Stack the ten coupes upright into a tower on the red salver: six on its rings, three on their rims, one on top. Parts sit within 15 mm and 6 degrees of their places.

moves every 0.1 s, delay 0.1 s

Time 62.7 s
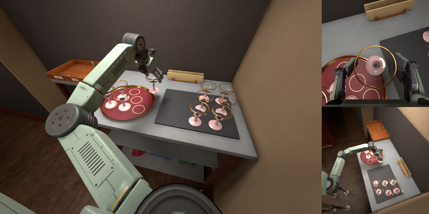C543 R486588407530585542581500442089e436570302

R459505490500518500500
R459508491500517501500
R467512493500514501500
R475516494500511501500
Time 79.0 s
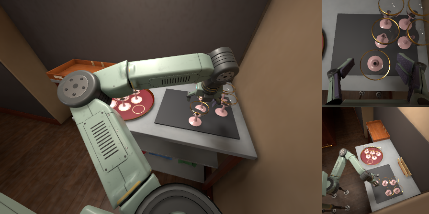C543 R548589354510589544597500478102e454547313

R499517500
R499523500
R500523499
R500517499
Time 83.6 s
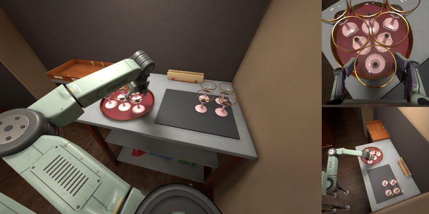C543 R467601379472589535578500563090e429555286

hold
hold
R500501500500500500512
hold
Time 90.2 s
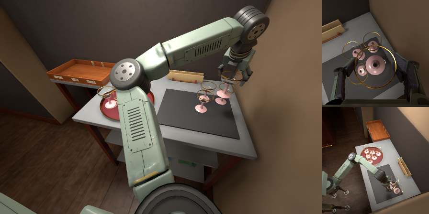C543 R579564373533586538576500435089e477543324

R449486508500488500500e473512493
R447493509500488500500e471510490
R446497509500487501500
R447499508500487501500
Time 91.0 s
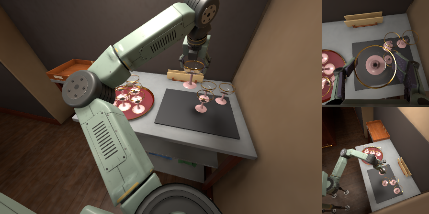C543 R533558380517586548594500467089e451548311

R447500508499488501500
R445499508499487501500e479498477
R446499507500487500500
R447499507500488500500
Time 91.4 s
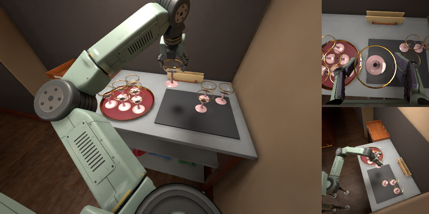C543 R512559383509587549599500483089e444548304

R446499508500488500500
R447500508500487501500
R446500508500487501500
R447499507500488500500
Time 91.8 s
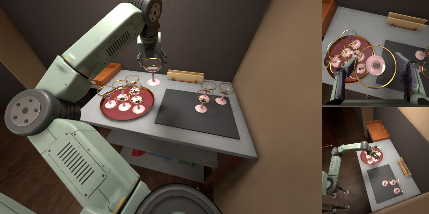C543 R488558386499587550600500502089e437549296

R446499507500487500500
R446500508500487501500
R448501508501488501500
R448503507501488500500
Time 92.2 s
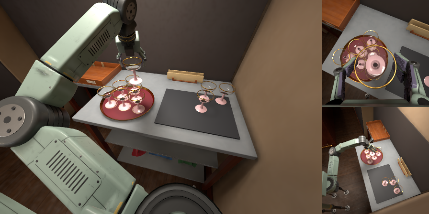C543 R465558390490587548598500521089e434549290

R448507507500487500500
R452511507500488501500
R461516506500491501500
R473519504501494500500
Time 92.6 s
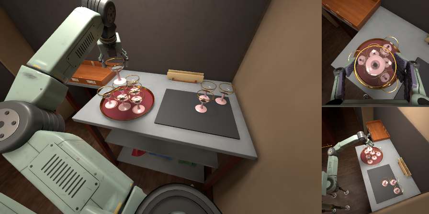C543 R443562393481587546592500539089e432550288

R485518502501496500500
R494513501
R499506500
hold
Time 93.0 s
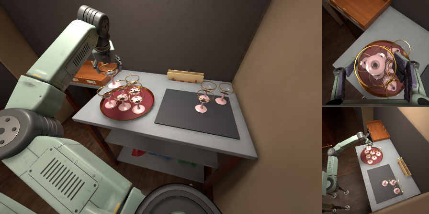C543 R434569394478586545590500544089e429554286

hold
hold
R500500500
R500503500e499505501
R499508500
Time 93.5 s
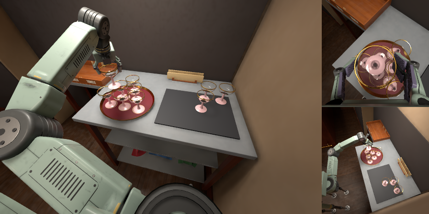C543 R434570394478586545590500544089e429555286

R499510500
R500510499
R500507500
R500505500
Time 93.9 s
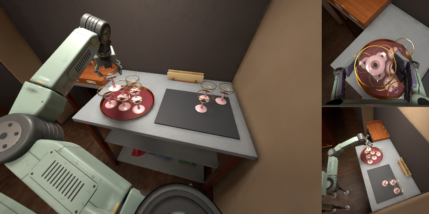C543 R434574394478586545590500544089e428557286

hold
hold
R500501500499500500500
hold
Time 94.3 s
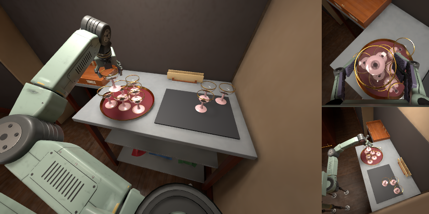C543 R434574394478586545590500544089e428558286

hold
R500501500500500500512
hold
hold
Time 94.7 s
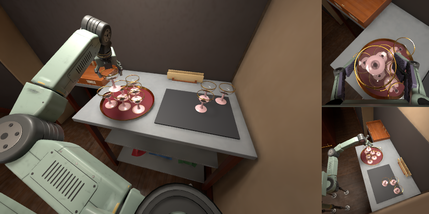C543 R434575394478587545590500544093e428557286

hold
hold
hold
R500495500
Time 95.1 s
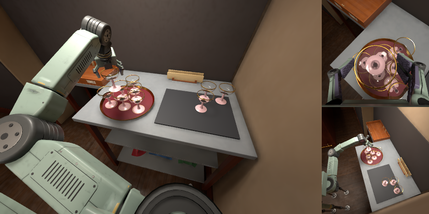C543 R434575394478587545590500544102e428557286

R501486500
R507475500500501500500
R515466498500502500500
R527466496500504500500
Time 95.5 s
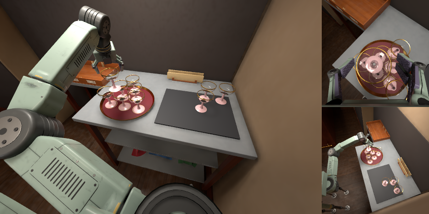C543 R436567394478587545590500543102e430554287

R540475495500507500500
R548489495500508500500
R552500495500509500500
R553508494500509500500
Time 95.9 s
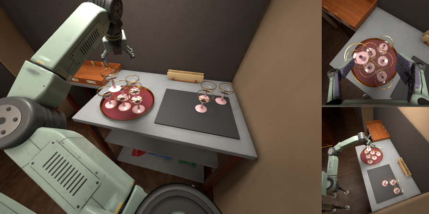C543 R457558391484586548595500532102e434548290

R551512494500509499500
R551514494500509499500e504508512
R552515494499509500500
R552515494499509500500
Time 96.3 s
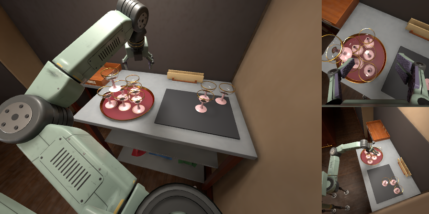C543 R480564389490586549598500519102e436550294

R552515494500509499500
R552516494500509499500
R551516494500509500500
R552515494500509500500
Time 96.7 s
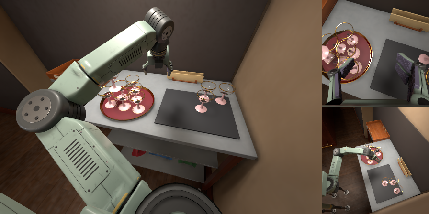C543 R503571386497586550600501506102e440551301

R553514494500509499500
R552515494500509499500
R550515494500509500500
R551515494500509500500e523505523
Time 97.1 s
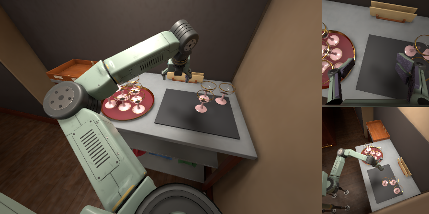C543 R526578383503586551600500493102e448552310

R552515494500509500500
R551515494500509499500
R550514494500509499500
R545512494500508500500
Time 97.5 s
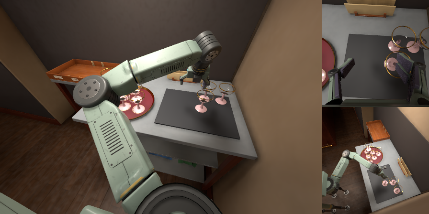C543 R548584381510586550598500479102e460553320

R538511495500506500500
R529508497500505499500
R520506498500504499500
R510503498
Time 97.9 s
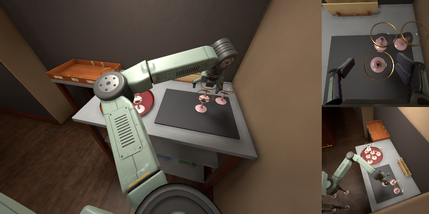C543 R561588379514586548596500472102e468554325

R504501499
hold
hold
R500508500
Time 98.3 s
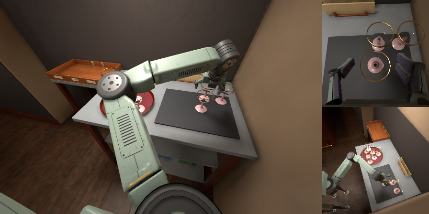C543 R562588379514586548596500471102e468554325

R500517499
R500523500
R499523500
R499518500
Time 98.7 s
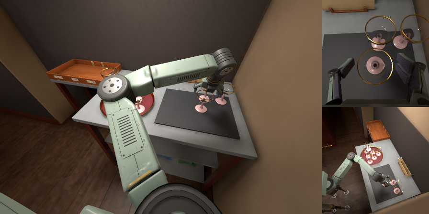C543 R562597379514586548596500472102e467558326

R500511500
R500505500
R500502500
hold
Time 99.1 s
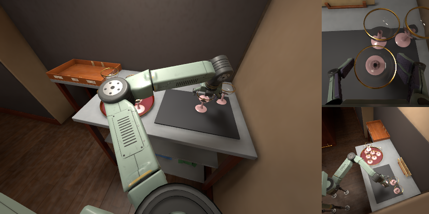C543 R562600379515586548596500471102e467559326

R500500500500500500484
hold
hold
hold
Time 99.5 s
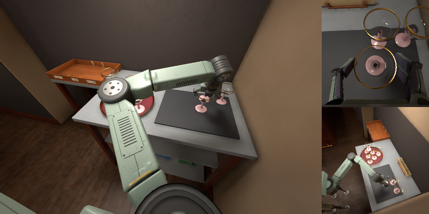C543 R562600379515586548596500471090e467559326

hold
hold
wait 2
R498491500
R495481501
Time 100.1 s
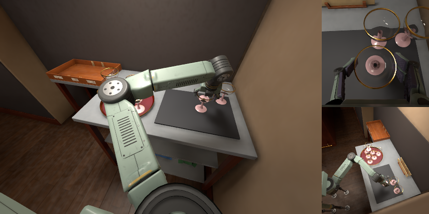C543 R562600379515586548596500471089e467559326

R486472504500499500500
R475466508500498500500
R465469510500498500500
R457474513500497500500
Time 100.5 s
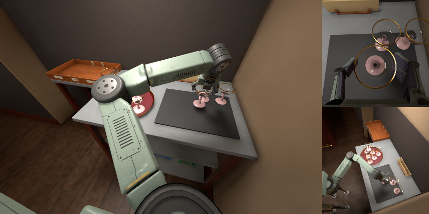C543 R554587381514586549596500473089e461554321

R454481514500497500500
R453484515500496500500e478503485
R451487515500496501500
R450489515500496501500
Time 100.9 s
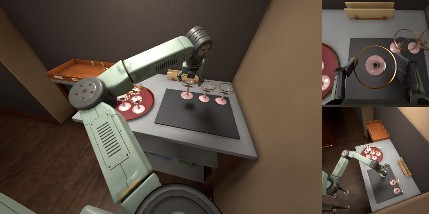C543 R537580387512586549597499477089e453554316

R450489514500496500500
R450489515500496500500
R451490515500497500500
R452490514500497500500
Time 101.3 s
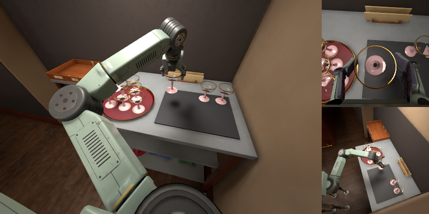C543 R514575393509586549598500483089e445555308

R451490514500496501500
R450489515501496501500
R450489515501496500500
R451489515500496500500
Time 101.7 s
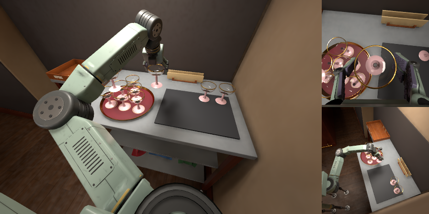C543 R490570400506586550599500488089e439555302

R450490515500496501500
R451490515501496501500
R452491514501496500500
R453494514500496500500
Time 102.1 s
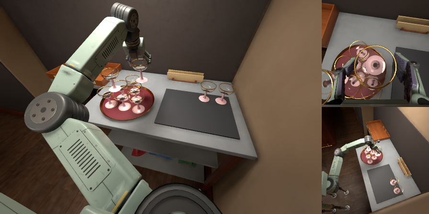C543 R468566407503586550600500494089e439554301

R461501512
R471508509501498501500
R484511505501498501500
R493510502
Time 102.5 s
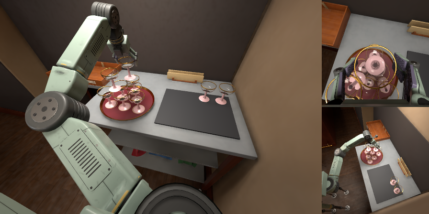C543 R453567411501586550600500498089e438555301

R498506500
hold
R500500500
hold
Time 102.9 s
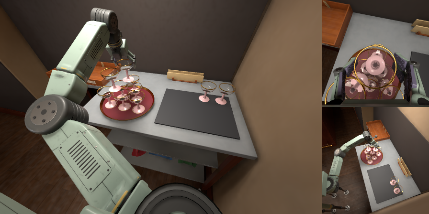C543 R452569412501586551600500498089e438556301

R500501500
R499505499
R499509498e496509498
R499510499
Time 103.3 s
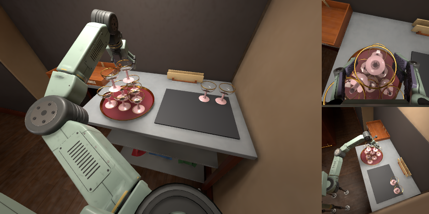C543 R452571412501586550600500498089e438557300

R499508499
R500506499
R500503500
R500501500
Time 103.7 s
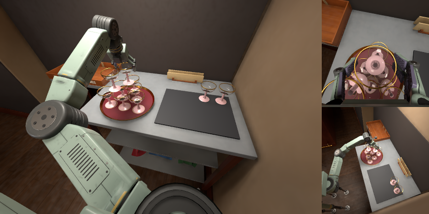C543 R451575411501586551600500498089e436560300

hold
hold
R501501500500500500512
hold
hold
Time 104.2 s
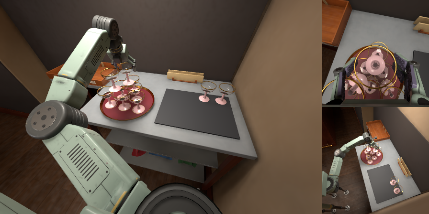C543 R451575411501586551600500498091e436560300

hold
hold
hold
R500495500
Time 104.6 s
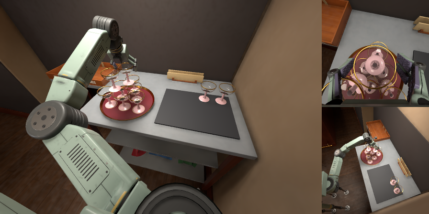C543 R452575411501586551600500498102e436560300

R500486500
R504475500500501500500
R510466499500502500500
R520467498500503500500
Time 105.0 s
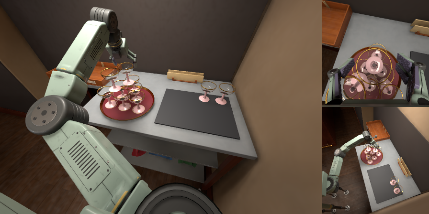C543 R453565411502586551600500497102e439555301

R533476497500506500500
R543490496500508500500
R550502495500509500500
R552509494500509500500
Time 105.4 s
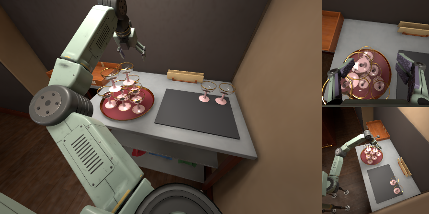C543 R468559410506586550599500488102e442551303

R552512495500509500500
R552512495500510500500
R551512495500509500500
R552511494500509499500e511508515
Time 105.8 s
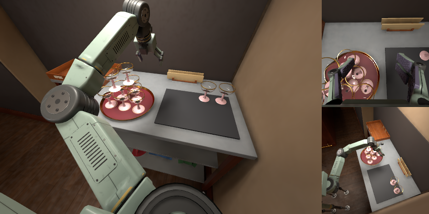C543 R494565407513586549596501473102e445553308

R553511494499510499500
R552512495500510500500
R552512495500509500500
R551512494500509499500
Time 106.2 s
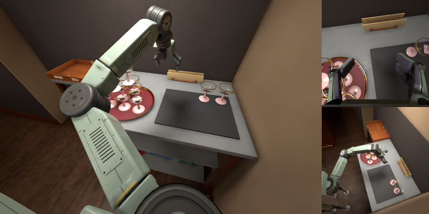C543 R517570405520586546591501459102e451556315

R552512494500510499500
R552512495500510500500
R552511495500509500500
R551511494500509500500
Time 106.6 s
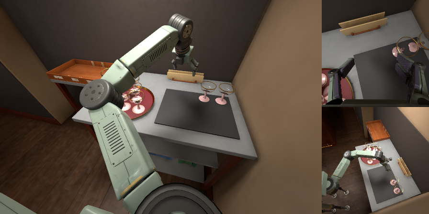C543 R540575402527586543585500447102e460557322

R552511494500510499500
R552512495500509499500
R552512495500509500500
R552511494500510500500
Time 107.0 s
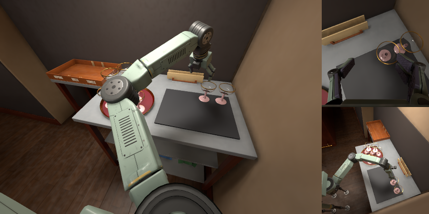C543 R563580400533586538576500435102e473559328

R551512494500510499500
R550512494501509499500e532508512
R550511495501509500500e535508511
R546510495500508500500
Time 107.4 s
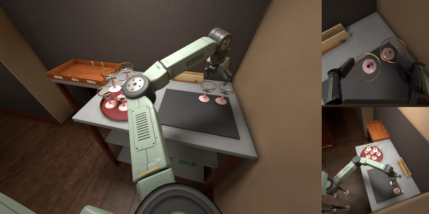C543 R585585397538586533566500425102e488562334

R538508496500506499500
R528506497501505499500
R519504498501504500500
R511503498
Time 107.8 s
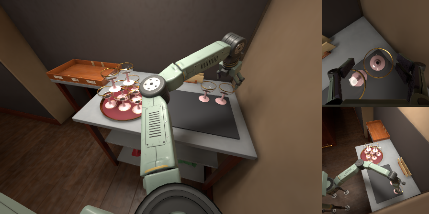C543 R599588396541586531560500420102e498563336

R504501499
hold
hold
R500508500
R500517501
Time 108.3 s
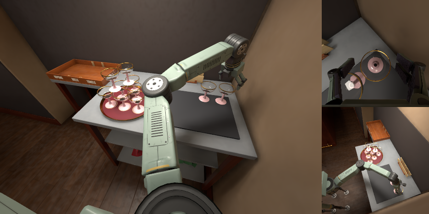C543 R600589396541586531559500420102e499563336

R500522501
R500523500
R500518499
R500511500
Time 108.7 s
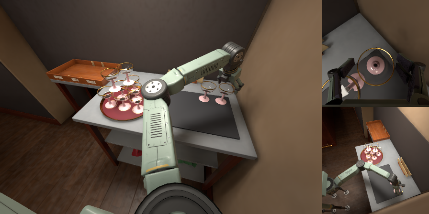C543 R600598396541586531559500420102e497568336

R500505500
hold
hold
R500500500500500500484
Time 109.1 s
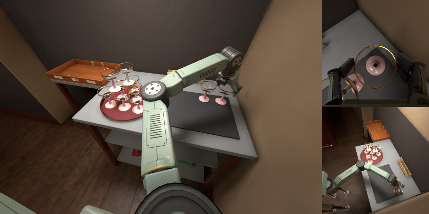C543 R600600396541586531559500420102e497569336

hold
hold
hold
hold
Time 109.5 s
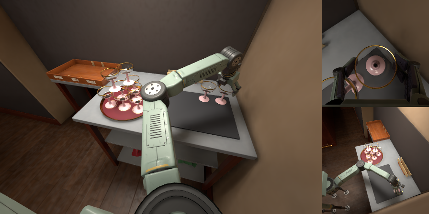C543 R600600396541586531559500420089e497569336

hold
hold
hold
R500491500
R500480500
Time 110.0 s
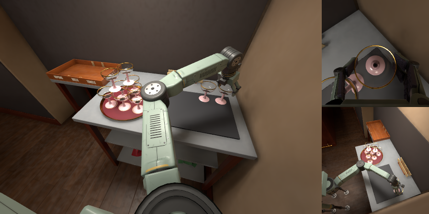C543 R600599396541586531559500420089e497568336

R500465500
R500455500
R500450499
R497450500500499500500
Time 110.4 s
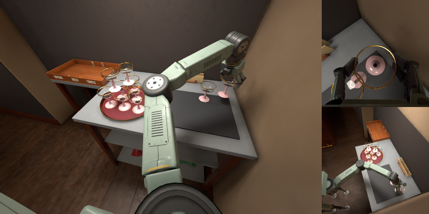C543 R599581396541586530559500420089e500559335

R489456499500496500500
R477468499500493500500
R463479499500488500500
R452491498500484500500
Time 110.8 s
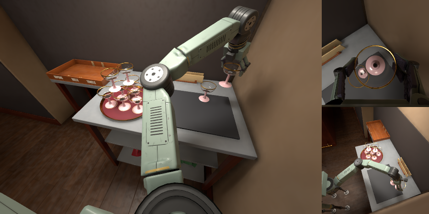C543 R590567395537586535568500426089e496550332

R447496498500483500500e457498490
R447498497500483500500e461499489
R447499497499482500500
R446498497499482500500
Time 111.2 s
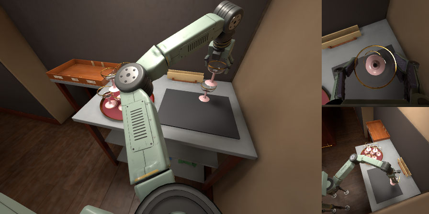C543 R567565394527586544585500447089e477549327

R446498497499483500500
R446499498500482501500
R445499498500482501500
R446498497499482500500
